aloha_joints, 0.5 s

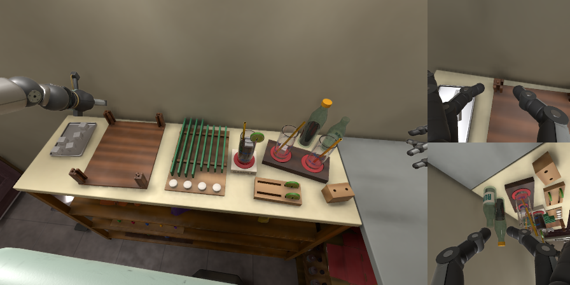R joints 106 66 -129 56 -45 58 -52, 603 -536 242, 35 60 -72, -87 50 -1, 23, tips 0 -21 145, 23 102 129, 0 20 147, -23 101 130. L joints 97 69 -125 82 -22 -12 -163, 686 567 168, 69 14 -71, 14 -99 -7, 43, tips 0 31 145, 23 -98 133, 0 -30 147, -23 -102 129. Torso joints 862. Base. Head 8 52. Camera 130 10 721, 61 9 -79, 14 -99 0
[1.699, 1.213, -2.177, 1.427, -0.379, -0.214, -2.843, 0.34, 0.000, 0.031, 0.145, 0.023, -0.098, 0.133, 0.000, -0.030, 0.147, -0.023, -0.102, 0.129, 1.853, 1.161, -2.257, 0.972, -0.789, 1.019, -0.903, 0.18, 0.000, -0.021, 0.145, 0.023, 0.102, 0.129, 0.000, 0.020, 0.147, -0.023, 0.101, 0.130, 0.862, 0.000, 0.000, 0.000, 0.140, 0.908]

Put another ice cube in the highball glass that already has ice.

[1.383, 1.090, -2.176, 0.909, -0.101, 0.124, -2.835, 0.34, 0.000, 0.031, 0.145, 0.023, -0.103, 0.129, 0.000, -0.030, 0.147, -0.023, -0.103, 0.129, 1.854, 1.161, -2.257, 0.972, -0.789, 1.019, -0.903, 0.19, 0.000, -0.022, 0.145, 0.023, 0.102, 0.129, 0.000, 0.021, 0.147, -0.023, 0.103, 0.129, 0.862, 0.000, 0.000, 0.000, 0.143, 0.907]
